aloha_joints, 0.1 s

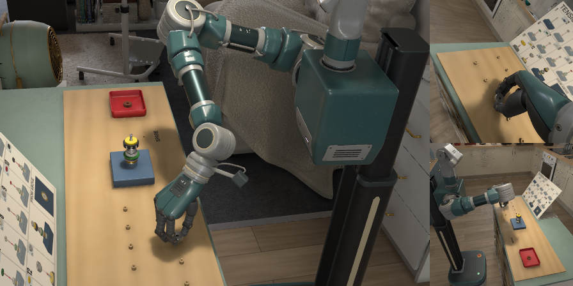R joints 107 2 -113 112 -123 57 -89, 415 198 33, 0 0 -100, 82 58 0, 18, tips 15 29 125, 24 61 126, 6 63 126, -10 40 65, -22 39 59. Torso joints 636. Base. Camera 504 1054 894, -14 -80 -58, -99 13 7
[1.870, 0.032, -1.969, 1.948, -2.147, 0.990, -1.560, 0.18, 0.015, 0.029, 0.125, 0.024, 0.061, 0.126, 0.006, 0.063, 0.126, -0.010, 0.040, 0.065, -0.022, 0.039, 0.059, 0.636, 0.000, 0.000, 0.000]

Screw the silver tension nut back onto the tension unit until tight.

[1.870, 0.032, -1.970, 1.949, -2.147, 0.991, -1.560, 0.02, 0.016, 0.039, 0.122, 0.023, 0.057, 0.124, 0.006, 0.058, 0.124, -0.009, 0.040, 0.063, -0.021, 0.040, 0.056, 0.636, 0.000, 0.000, 0.000]
